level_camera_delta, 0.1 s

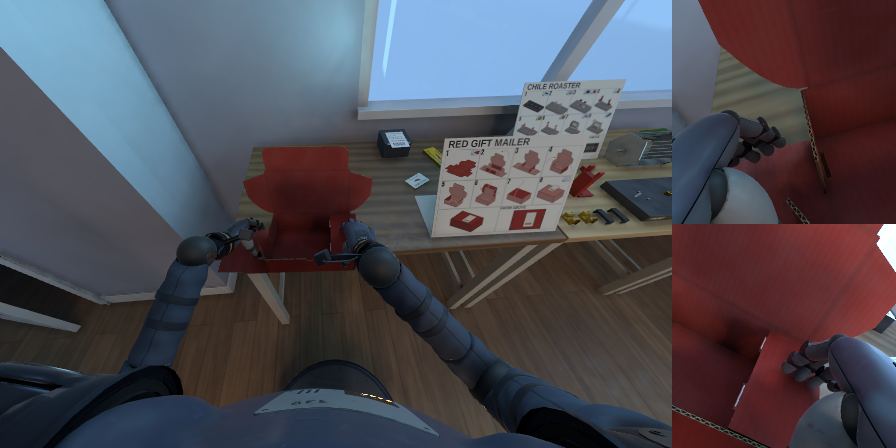R 24 525 335, -21 95 23, 0 -23 97, 86, tips 15 -4 124, 21 97 125, 4 98 125, -12 97 122, -27 97 106. L -230 572 382, 35 92 17, 18 11 -98, 90, tips 13 5 124, 21 -99 125, 4 -100 125, -13 -100 122, -28 -99 105. Base. Head 5 52. Camera 1404, 0 79 62, 100 0 0

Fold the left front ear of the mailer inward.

R502515498493500501485t500499500i500500500m500486501r497499501l500501500 L527501506498505503499t503499500i500500500m500500499r500501500l500499500
